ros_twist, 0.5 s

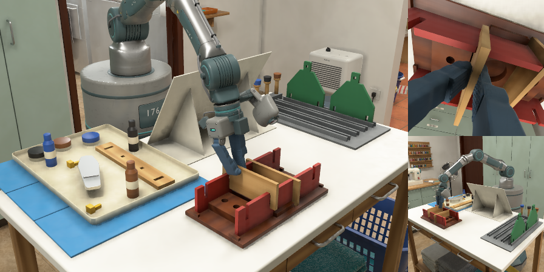R 760 -238 957, 27 0 -96, 3 100 1, 8. Base. Camera 1408 -1034 1513, -63 66 -41, 72 69 -1

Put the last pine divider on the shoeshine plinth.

twist: {linear: {x: 0.000, y: -0.001, z: -0.053}, angular: {x: 0.00, y: 0.00, z: 0.00}}
gripper: {position: 0.000}
cmd_vel: {linear: {x: 0.000, y: 0.000}, angular: {z: 0.000}}
